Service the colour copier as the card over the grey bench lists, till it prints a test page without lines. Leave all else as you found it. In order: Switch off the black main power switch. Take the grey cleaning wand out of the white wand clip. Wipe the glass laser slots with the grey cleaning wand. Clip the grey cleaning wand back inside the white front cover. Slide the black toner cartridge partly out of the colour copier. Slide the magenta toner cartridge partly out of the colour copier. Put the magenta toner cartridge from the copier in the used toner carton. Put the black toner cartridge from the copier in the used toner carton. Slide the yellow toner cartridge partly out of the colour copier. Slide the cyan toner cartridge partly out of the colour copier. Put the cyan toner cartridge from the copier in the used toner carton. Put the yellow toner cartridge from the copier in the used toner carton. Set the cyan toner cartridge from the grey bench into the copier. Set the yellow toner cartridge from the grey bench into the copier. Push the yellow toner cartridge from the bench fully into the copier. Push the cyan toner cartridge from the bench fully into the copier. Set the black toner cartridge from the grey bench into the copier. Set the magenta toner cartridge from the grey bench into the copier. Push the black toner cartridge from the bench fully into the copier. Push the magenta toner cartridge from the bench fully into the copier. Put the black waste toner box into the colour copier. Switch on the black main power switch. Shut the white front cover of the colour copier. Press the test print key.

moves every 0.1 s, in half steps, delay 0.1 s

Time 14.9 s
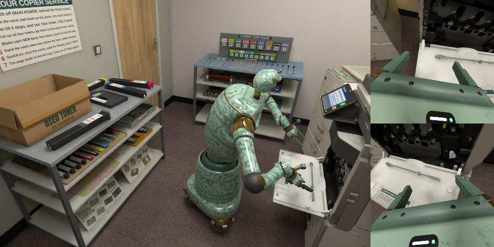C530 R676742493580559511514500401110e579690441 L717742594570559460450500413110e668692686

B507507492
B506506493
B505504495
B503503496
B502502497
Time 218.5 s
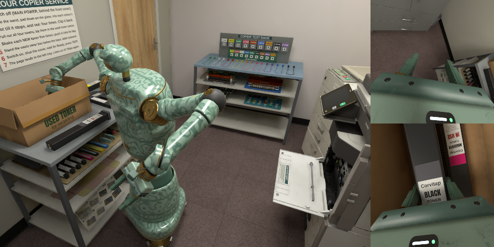C530 R284667589483589457408501539062e356586636 L440657388426565480446462575068e528590445

R503590500 L430556550503490522500
R503570500 L431556548503488522500
R502548501 L430556550502488524500
R502526501 L430556550502488524500
R503516500500500500513 L429556547503488522500
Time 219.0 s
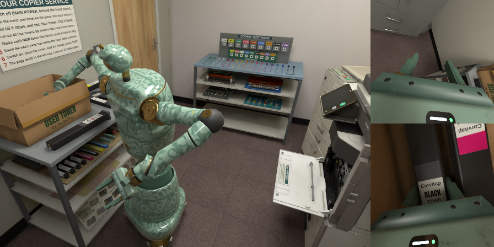C530 R284687589483589457408501539062e348597636 L420673402416548474449447568068e526605434

R503514500 L429556547503488522500
L428554548501488521500
L430554550501488521500
R502492501 L431556548503486522500
R500470500 L431554545503484522500e422620486
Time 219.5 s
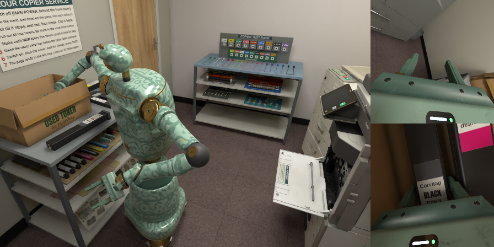C530 R284689589483589457408501539075e347598636 L400688416411531465454435560068e513634421

R500444500 L428554546503484522500
R500420500 L428554546503484522500
R500406500 L428554546504482521500
R500402500e530450490 L427554543504480521500
R500404500500500500500e528454489 L426554542504478521500
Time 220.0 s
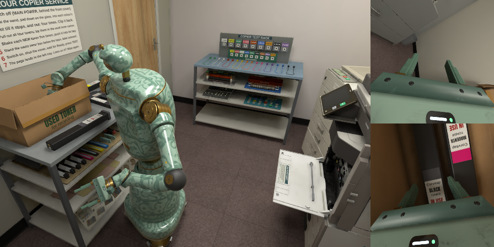C530 R284670589483589457408501539075e353590636 L380703428414513452460424551068e491668424

R500404500 L427554540504478521500
R500402500 L429552537505478519500
R500404500 L444540528505480514500
R500404500 L461528518503486510500
R501402498 L481514508
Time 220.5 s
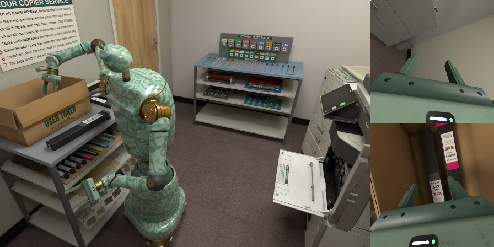C530 R284644589483589458408501539075e361579633 L361716438423501436465416540068e468691444

R501404498 L496504502502498501500
R501424498
R500450500e502500501 L500500500
R499476502e500508507
hold
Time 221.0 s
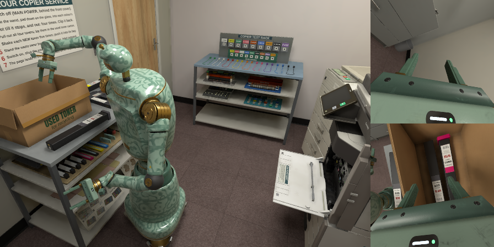C530 R284624589483589457408501539075e364573630 L360717439425501434465415539068e464692448

R500498500
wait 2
R502500501
hold
L498498499
hold
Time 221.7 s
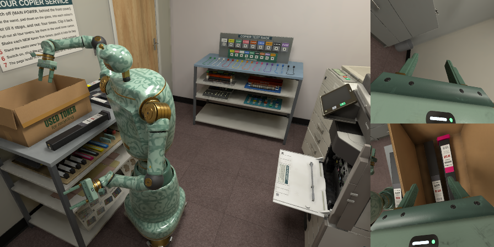C530 R284624589483589457408501539075e364574630 L360717439424501434465415539068e464692448

L500500500
hold
hold
B499501502
B498503507
B496507514
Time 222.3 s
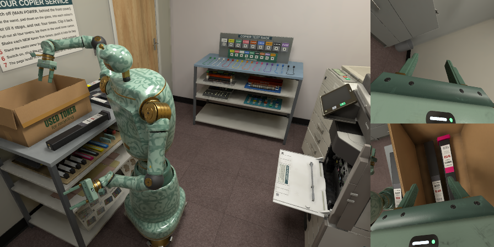C530 R284624588483589457408501538075e364574630 L360717438425501434465415539068e465692448

B493511521
B490514528
L503498500 B488517536
B486520542
B484523548
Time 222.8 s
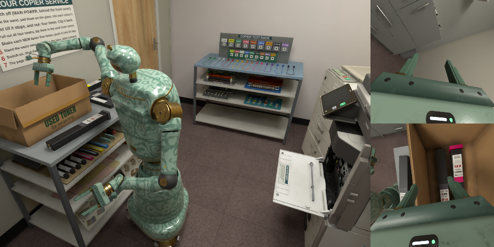C530 R289624569488589456404501528075e364574621 L381717428432501427461415535068e481692448

B482526555
B480528560
B478530565
B476532569
B475534572
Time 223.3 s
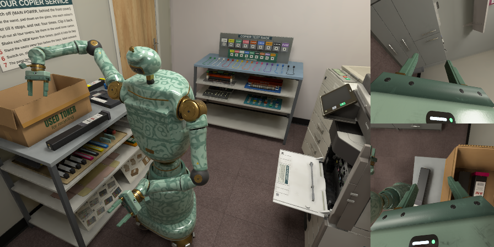C530 R306624529498589454400501506075e367574598 L427717413450501413454415526068e518692455

B474536576
B473537580
B472538581
B471538581
B471538583
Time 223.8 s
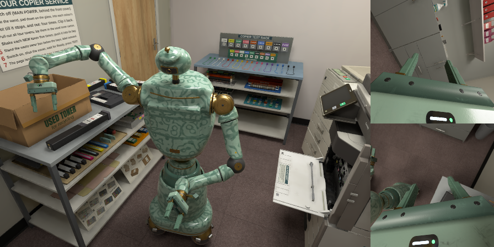C530 R341624485512589456403501476075e379574569 L492717410478501402449415511068e566692476

B472538582
B472538581
B472538580
B472537580
B474535575
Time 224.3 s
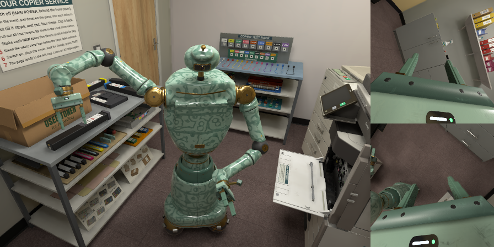C530 R391624453525589461415501447075e401574544 L558717428510501400448415494068e607692514

B475533572
B477532569
B479530564
B480528558
B482526554
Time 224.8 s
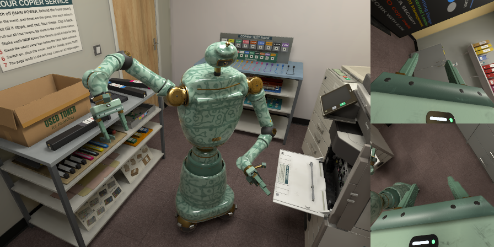C530 R439623438534589469432501427075e425574528 L606717458535501406451415481068e632692555

B484523547
B486520542
B489516535
B491513528
B493510521
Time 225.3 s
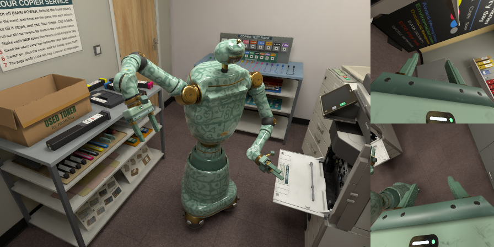C530 R470623436539589475445501417075e443574522 L632717482550501413455415473068e642692585

B496507513
B498503506
B500503506
B503508516
B505515529
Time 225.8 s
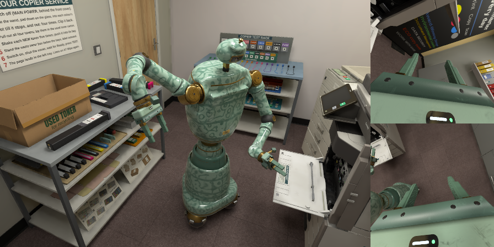C530 R478624435540589477448501414075e448574521 L638717489554501416456415471068e643692593

B506522541
B507527552
B508532561
B509535568
B510538572
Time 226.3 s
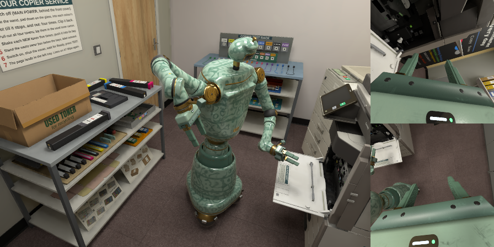C530 R522624431544589485465501406075e473574510 L669717513569501428462415463068e654692614

B510539575
B509539574
B509537571
B509535566
B508530558
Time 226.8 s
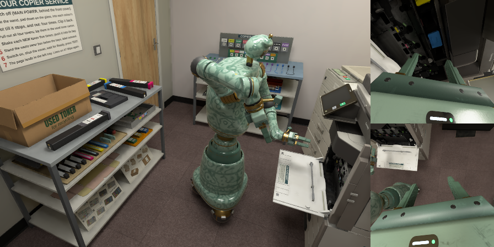C530 R587623439546589497493501400075e518574502 L705717559586501449474415455068e663692652

B507525549
B505520538
B504514526
B502507512
hold
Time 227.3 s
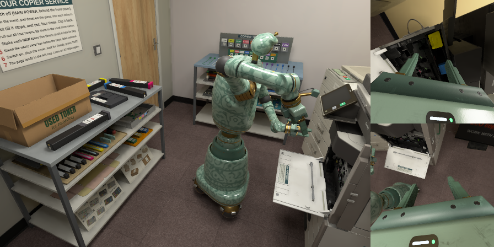C530 R620623452546589504508501400075e546574503 L719717588593501463481415451068e663692676

hold
hold
hold
hold
hold
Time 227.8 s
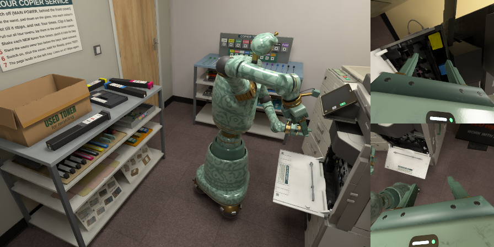C530 R620623451546589504508501400075e546574503 L719717587593501463481415451068e663692676

R517514518500500490503 L522498484
R537532538501498478500 L549496469500502500500
R548546552502498471500 L568494456
R557556561501498466500 L580492448500502500500
R560560563502498464500 L582492445500504500500
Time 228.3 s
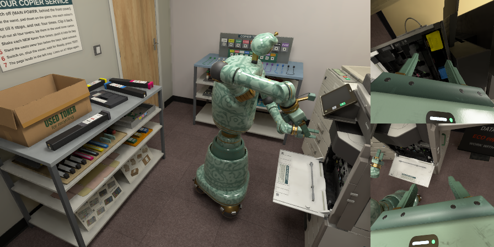C530 R628631460560580505509500400078e540580503 L730716580592500462480415451068e667691669

R560562563502498464500 L581492446
R557564561501500468500 L571494456500502503500e536470439
R556566562503500470500 L559496465500502503500
R556568562502500471500 L548498476
R554570558501502473500 L539500482
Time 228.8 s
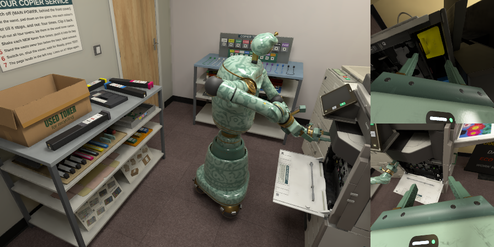C530 R644649477582557507509499400078e534595498 L750715567592500460479415452068e676684652

R550572556501502476500 L530500487
R552572554503502477500 L519498495
R552572554501504478500 L510494500
R550574556500506480500 L505494506
R550572553501506483500 L506494515
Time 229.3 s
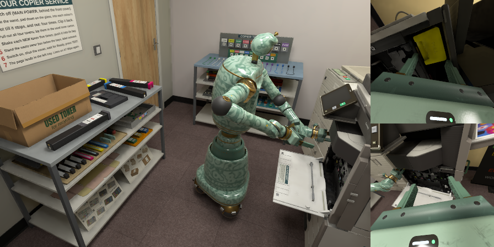C530 R659669492593537505506499400078e542614485 L756715565591501460479415452068e678681646

R550572553501506483500 L509498522
R549572555499508484500 L506500515489500504500
R549570558499508484500 L502502507478500509500
R550568560500510487500e618574487 L502502504472498511500
R551566562500512487500 L502500504469496514500
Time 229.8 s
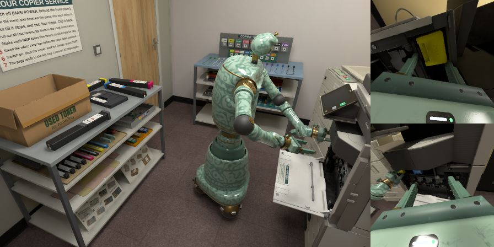C530 R673689507598522499499500400078e567633475 L756715566591501458482410460068e679681648

R553562563498514486500 L502500504469496514500
R553558566498516489500 L501498506472498511460
R555552570499518492500 L502492507481498508460
R556548572499518492500 L502488507491496506460
R481480475500494503500 L502504504500500500507
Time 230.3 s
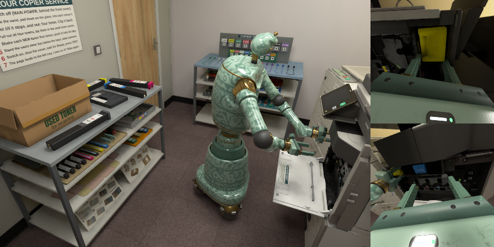C530 R688706525598511485485500401078e596658482 L755714564591500458489403476054e678681646

hold
L501504506
R502498501
L501498506498498499500
L502498504498498499507
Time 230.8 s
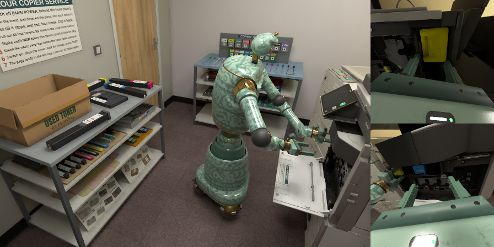C530 R685702520599513489489500401078e592654480 L755714564591500458489404476061e677682646

hold
hold
hold
hold
L490492507508498496500
L478492513517498491500
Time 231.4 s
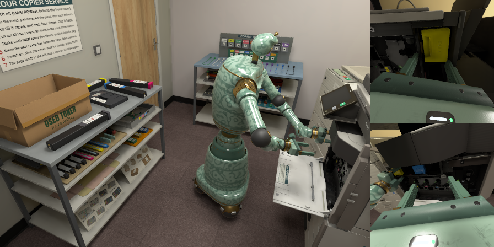C530 R685702520599513489489500401078e592654480 L756715565591500458489404476067e677682646

L461494518522498487500
L447494520526498485500
L493492502498500499500
L493492500490500500500 B500500500
L496490505
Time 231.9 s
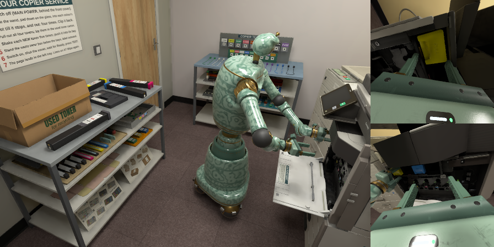C530 R685702520599513489489500401078e592654479 L755715566591504460487409462067e678682649

hold
hold
hold
L496492502
L496494502
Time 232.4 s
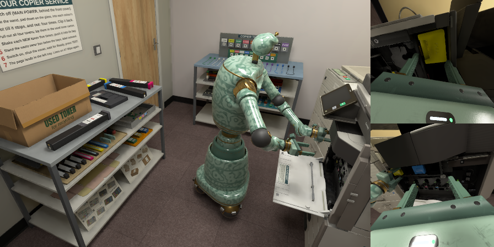C530 R685702519599513489489500401078e592654479 L755715566592504460487409461067e678682649

hold
hold
hold
hold
L476496509505502494500
L459496514513502490500
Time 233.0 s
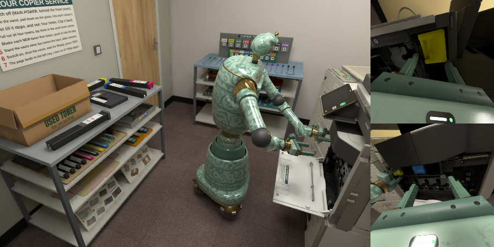C530 R685702519599513489489500401078e592654479 L755715566592503460486409461067e678682648

L466496512514502488500
L489500502513500490500
L513502492508500493500
L527500488
L526498489
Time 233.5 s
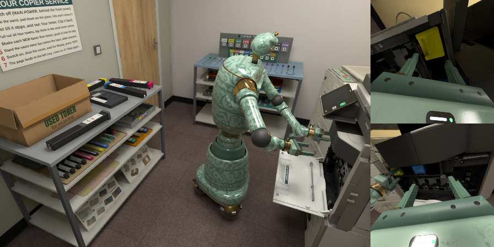C530 R685702520599513489489500401078e592654479 L752715567591499459478415452068e676684651

L519498492
L510494500
L505492506
L506492515
L510492523497498500500
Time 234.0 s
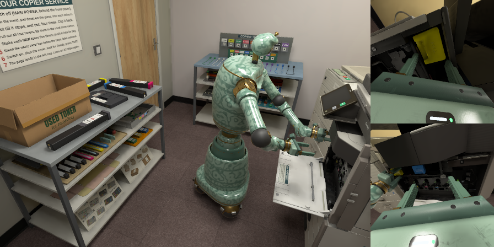C530 R685702519599513489489500401078e592654479 L755714566591500458478415452067e678682648

L510496520488498503500
L506498509477498507500
L502498504470498513500
L502496504468498513500
L502496504469496511500
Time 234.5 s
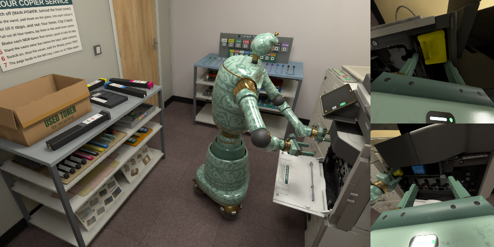C530 R684702519599513489489500401078e592654479 L755715566591500458484408465068e678682649

L502494507472496511460
L502488507481496508460
L503494510491496506460
L504492511496496502490
L503492512496496502490
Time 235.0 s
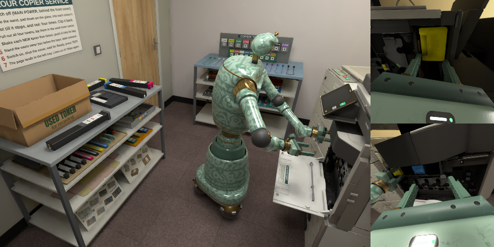C530 R685702519599513489489500401078e592654479 L755713564591500458490403479054e677683647

L495492516496496502490e503500512
L487494520e499506522
L475494526e491514528
L465494529e486518532
L461494531e485520534
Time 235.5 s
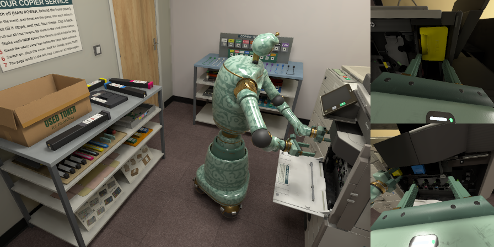C530 R685702519599513489489500401078e592654479 L753713565590502457492402479054e677683650

L459494531498494496500e482520534
L467498530
L480498513498498499525
hold
L502498497
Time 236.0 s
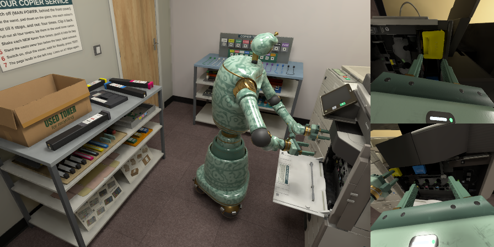C530 R685702520599513489489500401078e592654480 L745713571591500460491402480062e674687657

hold
hold
hold
hold
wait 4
L500500500508500496500
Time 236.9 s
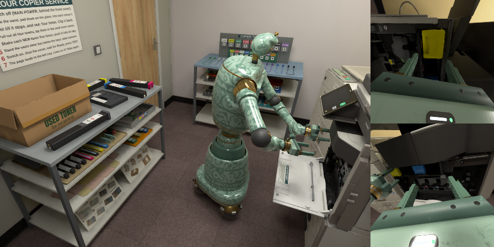C530 R685702520599513489489500401078e592654479 L746713570591500460491402480069e674687656

L501504498516500492500
L501506498522500491500
L500506500526500489500
L500506500528500489500
L502506497528500489500
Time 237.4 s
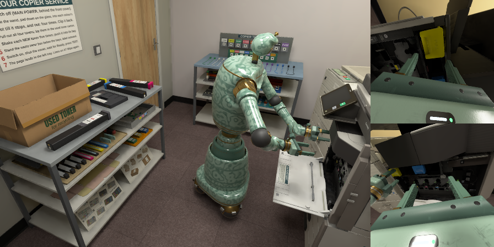C530 R685702520599513489489500401078e592654479 L746714570591500459483409463069e675686656

L516504492519500492500
L528500486511500496500
L532500484
L531498486
L524498491
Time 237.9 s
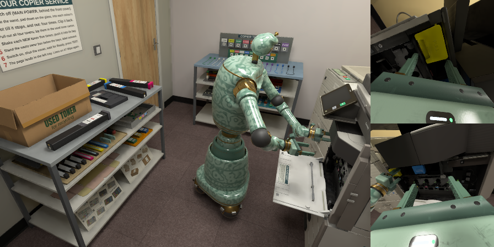C530 R685702519599513489489500401078e592654479 L752715567591500459479415451069e677683650

L519498495
L510496500
L504492505
L506494515
L507496520497500500500
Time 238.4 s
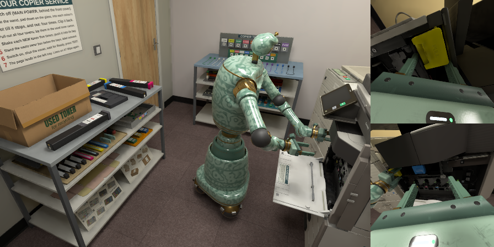C530 R685702519599513489489500401078e592654479 L756715566591501459479415451068e678682647

L506498515489500504500
L504500511478498509500
L500500503472498511500
L500500503469498511500
L500498503468498513500
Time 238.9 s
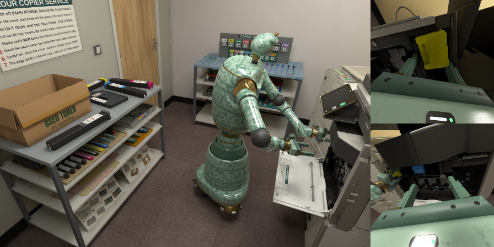C530 R685702519599513489489500401078e592654479 L756715566591501458484408464069e678682648

L499496504472498514460
L501490506481498508460
L501492508491496506460
L503496510496496502490
L502496511496496502490
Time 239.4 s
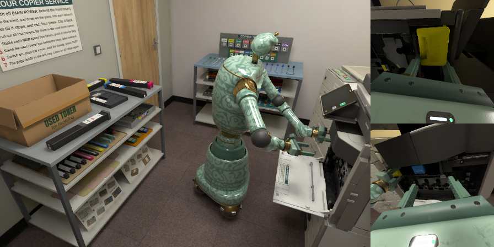C530 R685702519599513489489500401078e592654479 L755713564591500458490403478054e677682647

L495496516496496502490e502500514
L484496521
L473498525
L461496528
L456496532
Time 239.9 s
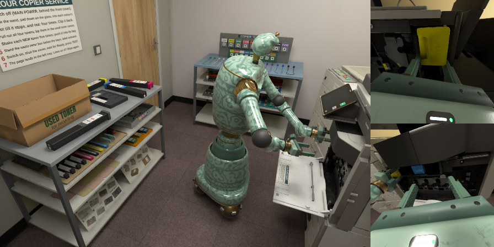C530 R685702519599513489489500401078e592654479 L753714565591501458491403478054e678683649

L457496530
L463498529
L473500525498496499514
L485502519
L494500508
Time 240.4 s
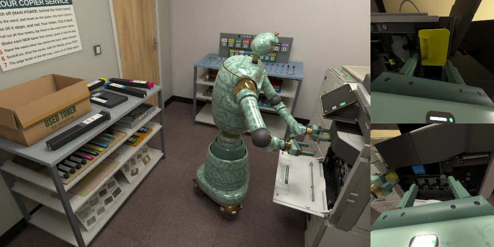C530 R685702520599513489489500401078e592654479 L746713570591501459492403479068e675686656

L504498498
hold
L500498500
hold
hold
hold
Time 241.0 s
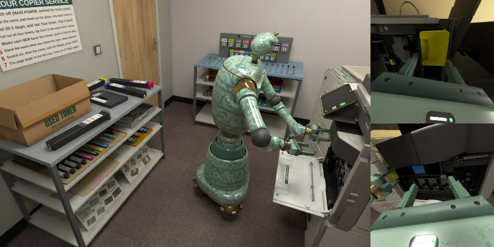C530 R685702520599513489489500401078e592654479 L746713570591501459492402479068e674686656

R516506522500506497500 L502498504493500502500
R533516545499512494500 L504496508485500506500
R548526562499518492500 L507498510478500509500
R556530572499522492500 L507496510477500510500
R556530578499524492500e571586594 L506496509481500508500
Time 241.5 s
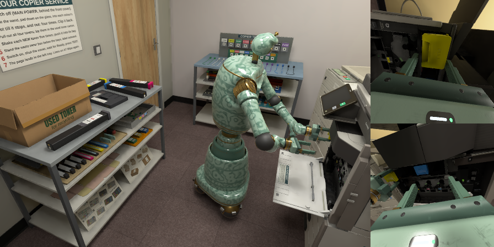C530 R693706530597508479479500402078e601665487 L748713571591500459497400491068e674687657

R556530578499524492500e567576604 L502498507485500506460
R562528570499522492500e561562609 L502500504492500504460
R568524552498518493500 L502498501499500502460
R582516515498510496500 L502500501500500500490
R591508476 L499500502500500500490
